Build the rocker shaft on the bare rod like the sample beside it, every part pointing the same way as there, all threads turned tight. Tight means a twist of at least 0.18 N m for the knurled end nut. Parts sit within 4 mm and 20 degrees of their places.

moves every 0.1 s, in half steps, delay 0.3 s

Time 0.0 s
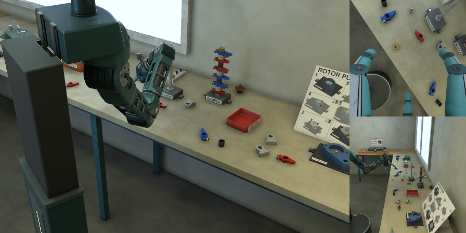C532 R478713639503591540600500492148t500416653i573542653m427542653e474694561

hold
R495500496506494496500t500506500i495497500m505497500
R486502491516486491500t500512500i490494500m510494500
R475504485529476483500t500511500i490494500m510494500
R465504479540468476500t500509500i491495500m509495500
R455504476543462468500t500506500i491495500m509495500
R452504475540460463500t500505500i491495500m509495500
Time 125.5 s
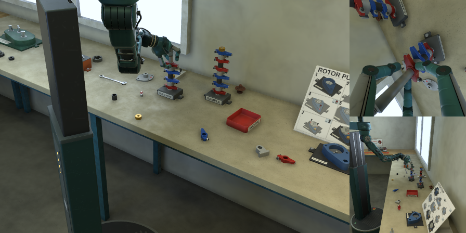C532 R500713714544581539411544508040t500472650i524514651m476514651e458676626

R499498497m498501500
R489488488
R477478473
R461468455
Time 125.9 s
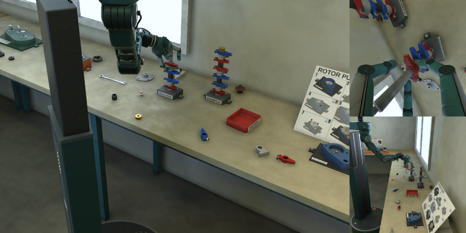C532 R500713713544581539411544508057t500463652i532518653m469518652e458676626

R446464441t500502500i497498500m502499500
R435474442501492509500t500508500i495497500m507496500
R428494450505482521500t500510500m509495500
R424522470510470531500t500505500i495497500m504498500
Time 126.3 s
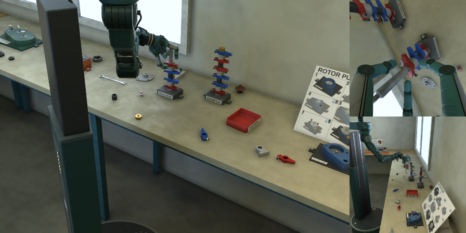C532 R495709708544581539411544508058t500463652i532519653m467519652e457679621

R419544489514460534500t500503500i495497500m504498500
R410558499514458528500t500503499i495497498m504498499
R401564500511458517500t500501500i498499500m501499500
R394566500507460504500t500503500i496498499m503498499
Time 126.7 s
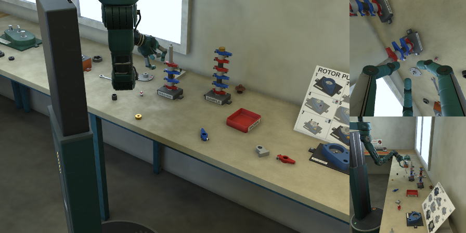C532 R480707698528584547405532498043t500472652i527516653m474515652e454686608

R392568501499462496500t500506498i492495497m507496497
R391568503484462490500t500499500i501500500m500500501
R392566505470464488500t500497501i503502501
R407562506462468487500
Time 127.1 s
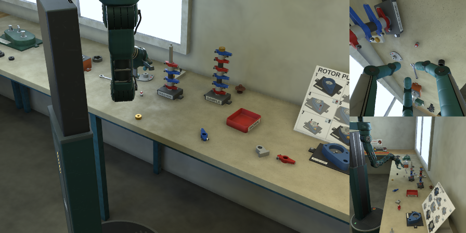C532 R459720698501582558406521472037t500473652i523513652m477513652e454691596

R424560506459474490500
R454556503470484494500
R481550500485492499500
R497532497
